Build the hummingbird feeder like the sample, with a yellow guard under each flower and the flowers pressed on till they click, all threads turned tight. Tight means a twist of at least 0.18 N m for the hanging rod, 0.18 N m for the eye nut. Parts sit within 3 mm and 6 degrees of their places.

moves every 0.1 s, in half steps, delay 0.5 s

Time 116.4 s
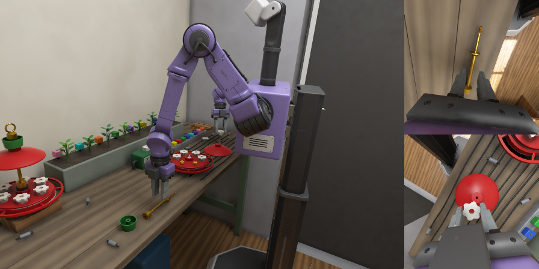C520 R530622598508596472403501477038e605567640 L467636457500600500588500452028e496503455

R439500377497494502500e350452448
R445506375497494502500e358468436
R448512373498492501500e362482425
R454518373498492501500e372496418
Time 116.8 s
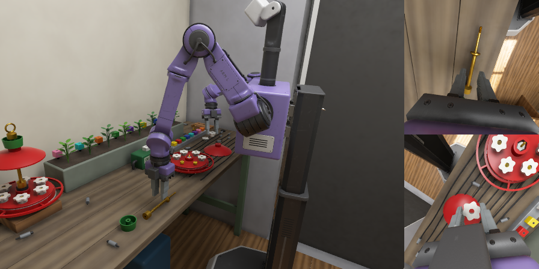C520 R517619579509596473404502472038e576552645 L467636457500600500588500452028e496503455

R461526373498492501500
R469534377497494502500
R480536394497494502500
R490530419498494504500
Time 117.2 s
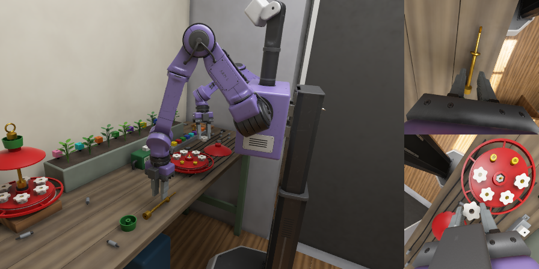C520 R506619558510596473405501468038e549541637 L467636457500600500588500452028e496503455

R494520454
hold
R498502497
hold
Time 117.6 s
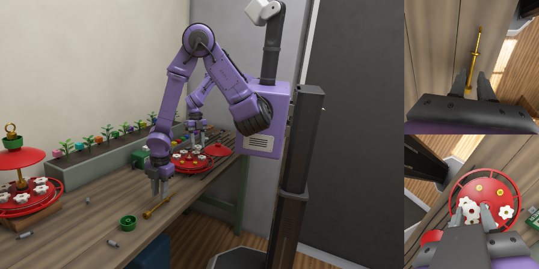C520 R499623536512596474407502463038e527541621 L467636457500600500588500452028e496502455

hold
R498516501e498518504
R498532501500498500500e493524498
R498542501e492532499
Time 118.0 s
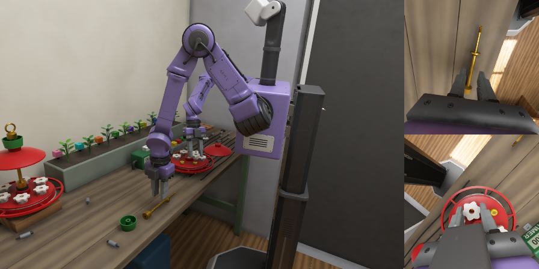C520 R498627525511596474408500461038e519542613 L467636456500600500588500452028e496502455

R498542501e491524495
R500540500
R500536500
R500524500500500500500
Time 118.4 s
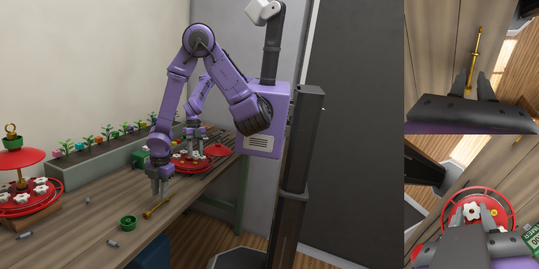C520 R498627526511596473408500461038e519543613 L467636457500600500588500452028e496502455

R500518500
R500506500
R500492500
R500490500
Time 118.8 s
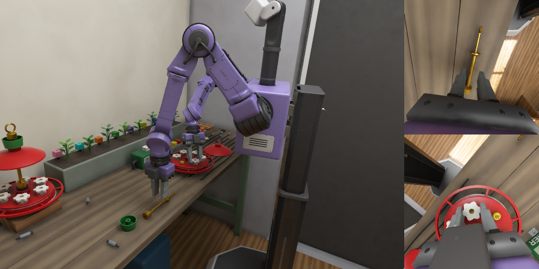C520 R497635526512596473408500460038e518548612 L467636457500600500588500452028e496502455

hold
hold
R502496499
hold
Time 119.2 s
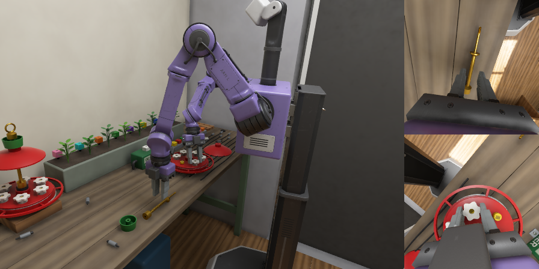C520 R497635526512595473408500460038e518548612 L467636457500600500588500452028e496503455

hold
R500502500
R500508500
hold
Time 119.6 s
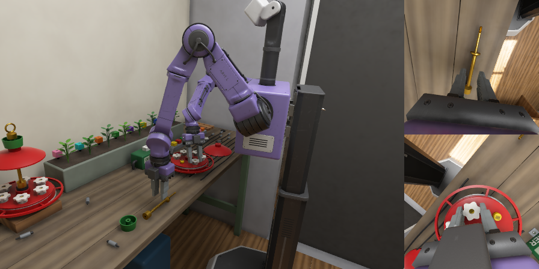C520 R497634526512596473408500460038e518547612 L467636457500600500588500452028e496503455

R500504500500500500510
R500500500500500500509
hold
hold
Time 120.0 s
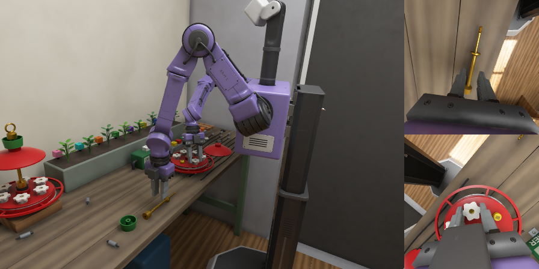C520 R497634526512596473408500460038e518547612 L467636457500600500588500452028e496502455

R500496500
R500472500
R502448506500500500507e514476512
R506444536503500500500e532470534
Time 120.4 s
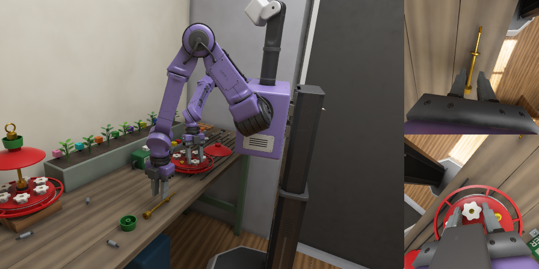C520 R497635526512596473408500460047e518547612 L467636457500600500588500452028e496502455

R510462574504500502500e550478557
R514478609507500502500e569486578
R518488626508500504500
R518494633510500503500
R517498634510500503500
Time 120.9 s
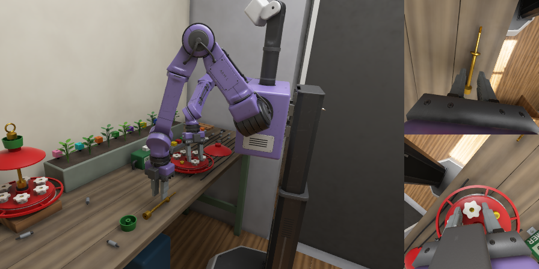C520 R497631526512596473408500460052e519545612 L467636457500600500588500452028e496503455

R517502634510500503500e603508569
R518504636511500504500e609518564
R519506638512500503500e606526554
R519508638512500503500
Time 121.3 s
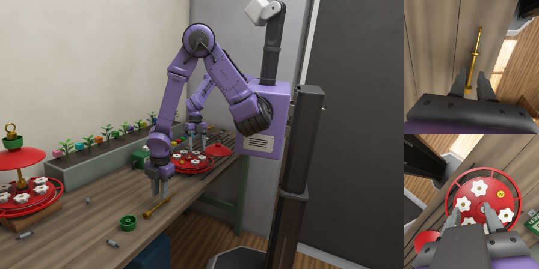C520 R499625541510597476408500460054e529542624 L467636457500600500588500452028e496502455

R518510636512500503500
R518512636511500504500
R518514636511500504500
R518516636511500504500
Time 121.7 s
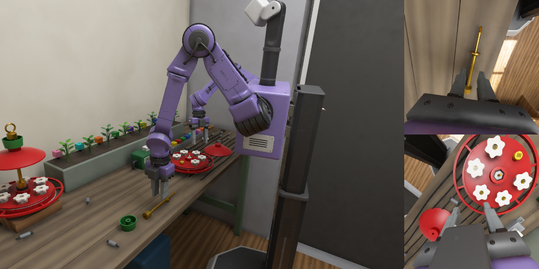C520 R502625565507598481408499460054e547543637 L467637457500600500588500452028e496503455

R518520636512500503500
R518522636512500503500
R518526636511500501500
R517528632511500501500
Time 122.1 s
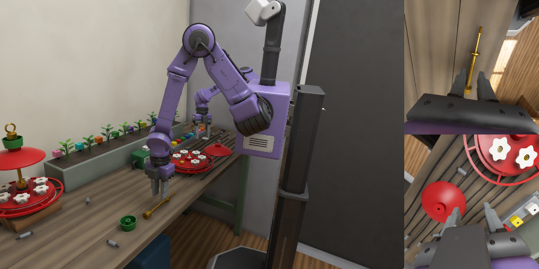C520 R506627588505599487408500461054e567548644 L467636457500600500588500452028e496503455

R515528613510500503500
R511524588510500503500
R508516552
R503508523506500501500
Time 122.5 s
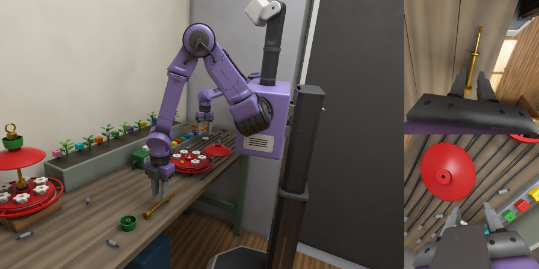C520 R509629612502600493408499460054e583555646 L467636457500600500588500452028e496503455

hold
R500500500
hold
R498504501
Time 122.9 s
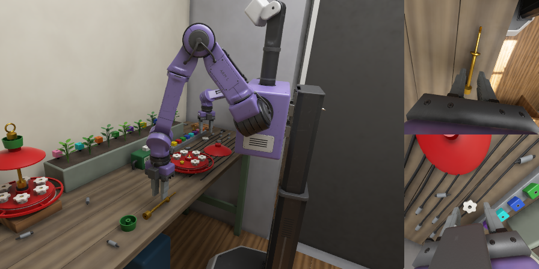C520 R511634631501600498408500460054e592561645 L467636457500600500588500452028e496503455

R498532501
R497560500
R500566500
R500550500
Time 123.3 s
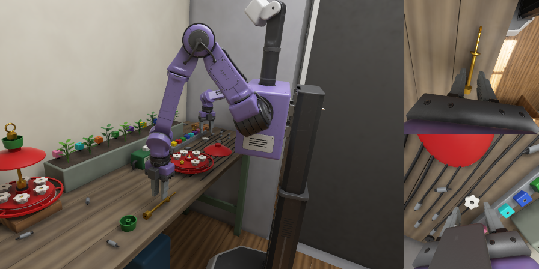C520 R512635634500600500408500460054e593561644 L467636457500600500588500452028e496503455

R500526500
R500512500500500503460
R500504500498500501460
R500500500500502500460
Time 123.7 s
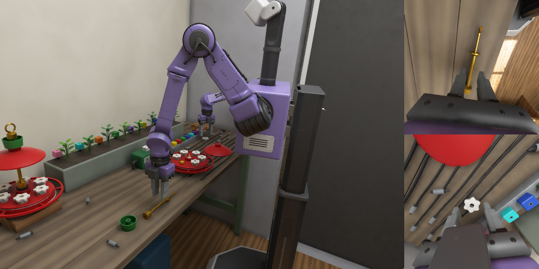C520 R512641634501600500408501461054e591560645 L467636457500600500588500452028e496503455

R500500500500502500490
R500500500500502500490
R500500500500500500490
hold
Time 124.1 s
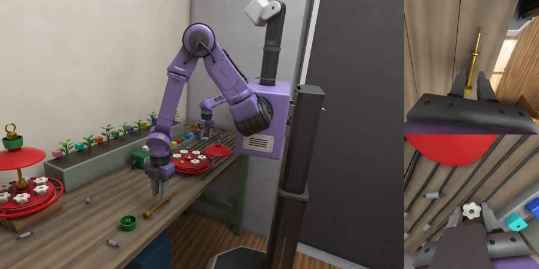C520 R511646635500600500408500460037e588560645 L467636457500600500588500452028e496503455

hold
hold
hold
R500462500
R499428493500498500500
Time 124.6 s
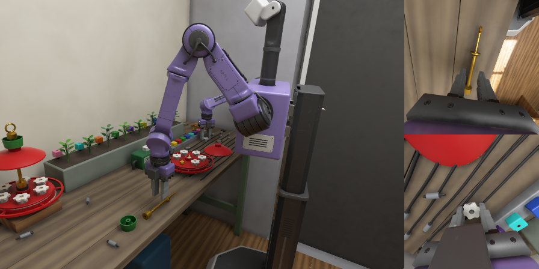C520 R511646635500600500408500461036e588560645 L467636457500600500588500452028e496503455

R490428465
R483458430500500500500
R473482397e441472509
R467488381500504500500
R466488372
R467484371498504501500
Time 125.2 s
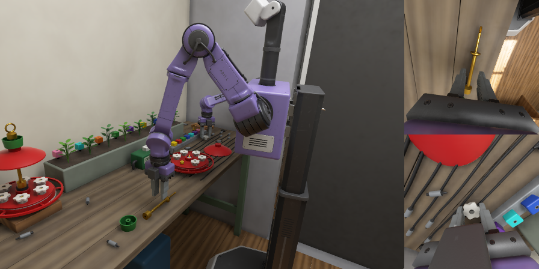C520 R511641634500600500408500461036e591560645 L467636457500600500588500452028e496503455

R467482371
R468480372497504500500e389456475
R467478374e387458466
R467476371e387460456
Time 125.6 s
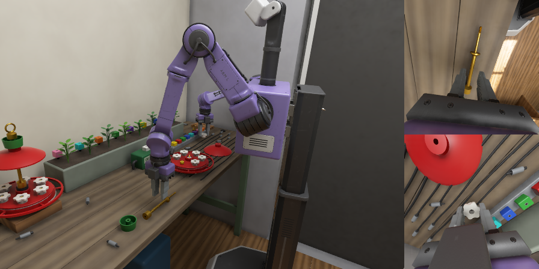C520 R507635620500600501408501461036e583556646 L467636457500600500588500452028e496503455

R466474372498502501500e384462443
R467474371498504501500e390462434
R466474372e396466426
R466474372498504501500e403470419
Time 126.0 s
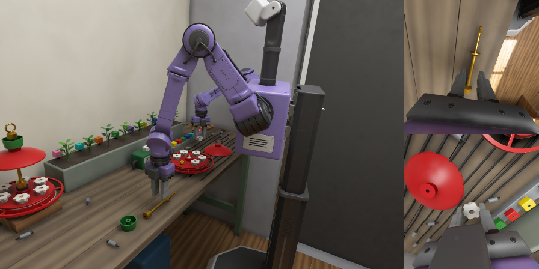C520 R501632597500600501407500463036e564548644 L467636457500600500588500452028e496503455

R465474375e410476415
R465474375498504501500e417478407
R464476373e423482402
R466478372498504501500e431486396
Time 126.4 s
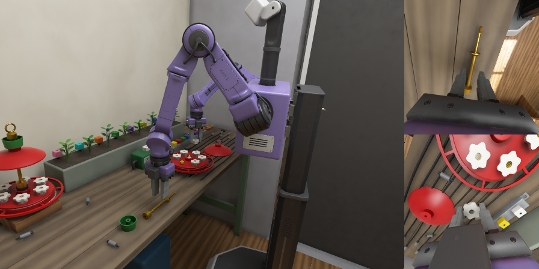C520 R496628575500600501406501465036e544541635 L467636457500600500588500452028e496502455

R466488372e436496393
R467500381498504501500e444508396
R477522419
R487538464498504501500
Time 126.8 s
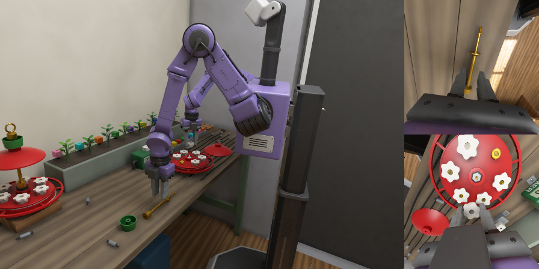C520 R490624553500600501406501467036e528536620 L467636457500600500588500452028e496503455

R496534495
hold
R500504503
hold
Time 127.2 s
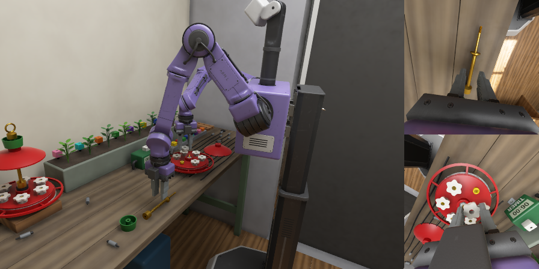C520 R484622531501600501405501468036e516534601 L467636457500600500588500452028e496502455

hold
R497516500500492500500
R497532500500486500500
R498542501
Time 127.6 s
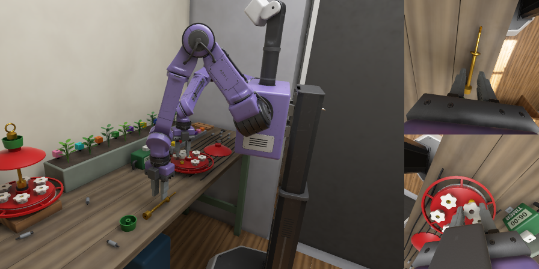C520 R482627526500600500405500470036e513537596 L467636457500600500588500452028e496502455

R498542501
R500538500500498500500e492528496
R500536500
R500524500
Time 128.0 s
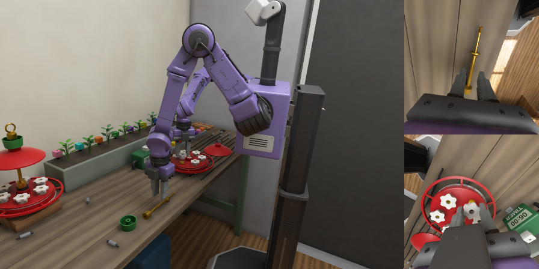C520 R482628526500600500405500469036e513538596 L467636456500600500588500452028e496502455

R500520500
R500506500
R500494500
R500490500
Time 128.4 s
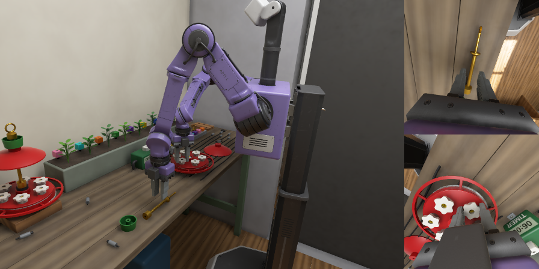C520 R482635526500600500407500464036e511542595 L467636457500600500588500452028e496502455

hold
hold
hold
hold
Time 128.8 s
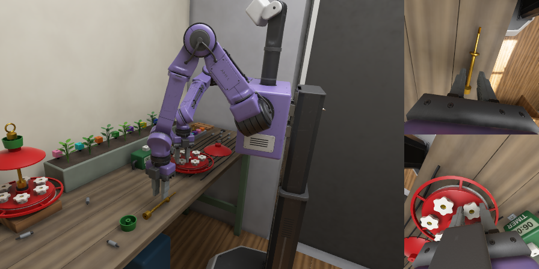C520 R482635526500600500407500464036e511543596 L467636457500600500588500452028e496503455

R500504500
R500508500
R500508500
R500504500500500500511
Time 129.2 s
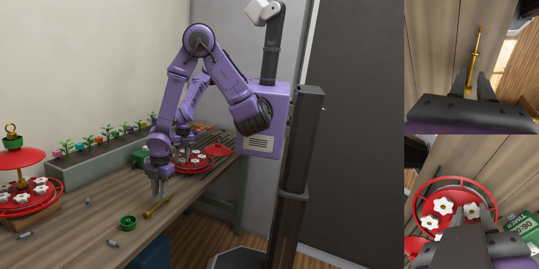C520 R482634526500600500407500464036e511542596 L467636457500600500588500452028e496503455

hold
hold
hold
R500496500
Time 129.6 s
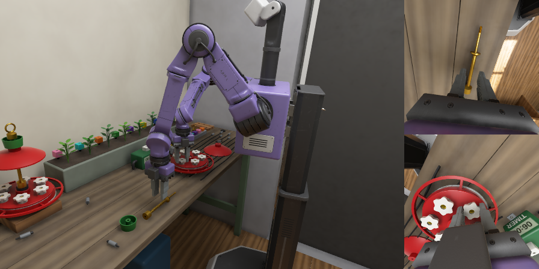C520 R482635526500600500407500464036e511542596 L467636457500600500588500452028e496503455

R500472500
R499446506e511474511
R490446536503508500500e519472531
R479464570504518502500e525480549
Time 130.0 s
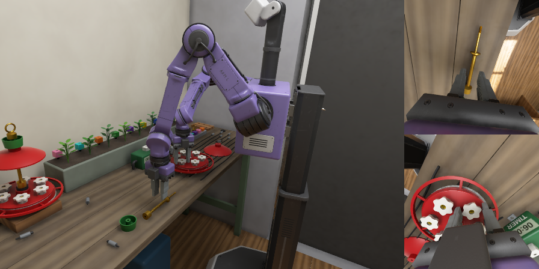C520 R482635526500600500407500464047e511543596 L467636457500600500588500452028e496503455

R474484607506528501500e534482562
R476492625506532501500e543482571
R484494635506534501500e551486577
R493494637508536501500e555488576
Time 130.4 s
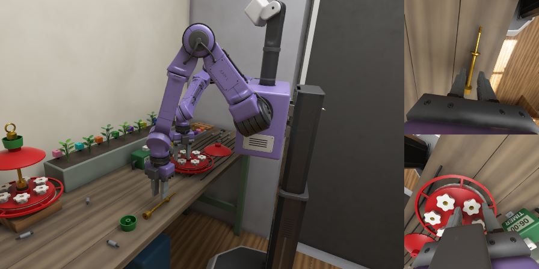C520 R482630527500600500407500464047e512540596 L467636457500600500588500452028e496503455

R502496636508536501500
R508496636508536501500
R515500636507534499500
R519500635507534499500e569498562
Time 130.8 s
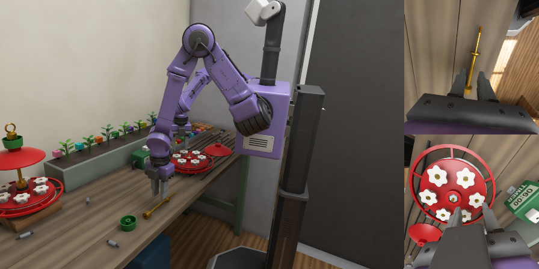C520 R478626545500600503402500479047e517537606 L467636457500600500588500452028e496503455

R524502634509534498500e571504561
R529502635509536498500e572510556
R534502634508536497500
R538504633508536497500
